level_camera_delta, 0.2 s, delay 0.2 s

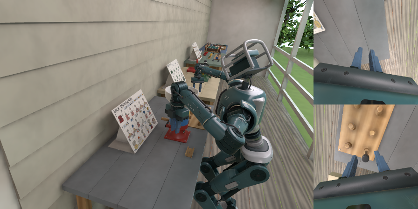R 391 603 1734, 4 99 -17, -98 0 -18, 46. L 109 495 844, -1 100 0, 65 1 -76, 19. Base. Camera 1497, 2 40 92, 100 -4 0

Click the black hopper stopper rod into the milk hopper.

R503509516
